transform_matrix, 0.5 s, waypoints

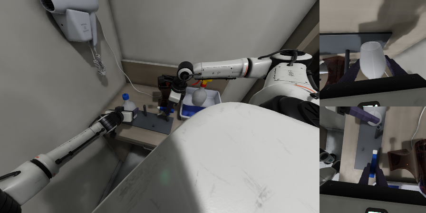R 369 -396 106, 20 9 -98, 45 -89 1, 19. L 576 -267 67, 51 -66 -56, 79 61 0, 89. Base. Head -47 46. Camera 124 -59 568, 47 -51 -72, -74 -68 0
right matrix: 0.871 0.449 0.200 0.369 0.438 -0.894 0.095 -0.396 0.221 0.005 -0.975 0.106; gripper: 0.019
left matrix: -0.344 0.792 0.505 0.576 0.441 0.611 -0.657 -0.267 -0.829 -0.003 -0.559 0.067; gripper: 0.089
base: 0.000 0.000 0.000
head: -0.829 0.804

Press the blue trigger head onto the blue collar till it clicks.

right matrix: 0.870 0.447 0.206 0.394 0.435 -0.894 0.104 -0.381 0.231 -0.001 -0.973 0.224; gripper: 0.000
left matrix: -0.343 0.791 0.507 0.576 0.441 0.612 -0.656 -0.267 -0.829 -0.001 -0.559 0.067; gripper: 0.080
head: -0.827 0.803
